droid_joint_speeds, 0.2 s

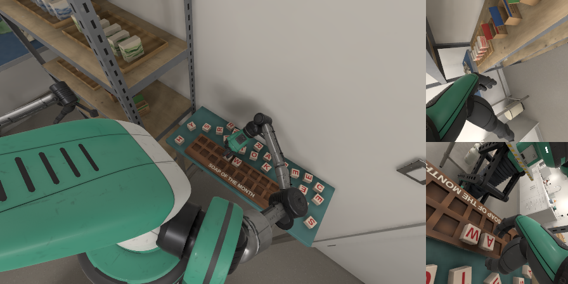R joints 56 41 -53 84 101 -101 -117, 443 -154 70, 13 23 -96, -88 48 0, 52, tips 15 13 125, 24 80 125, 7 81 126, -10 40 64, -22 40 57. L joints 72 116 -68 135 54 -89 23, 266 546 220, -43 57 -70, -90 -35 27, 96, tips 15 12 123, 21 -106 124, 4 -106 125, -13 -107 122, -28 -104 102. Torso joints 307. Base. Camera -17 -186 879, 50 14 -85, 35 -94 5

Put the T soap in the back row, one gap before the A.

[-0.01, 0.10, 0.07, -0.04, -0.04, 0.32, 0.77, 0.45, 0.000, 0.000, 0.000, 0.000, 0.000, 0.000, 0.000, 0.000, 0.000, 0.000, 0.001, 0.006, 0.000, 0.000, 0.000, 0.00, 0.00, 0.00, 0.00, 0.00, 0.00, 0.00, 0.00, 0.000, 0.000, 0.000, 0.000, 0.000, 0.000, 0.000, 0.000, 0.000, 0.000, 0.000, 0.000, 0.000, 0.000, 0.000, 0.000, 0.000, 0.000, 0.00]
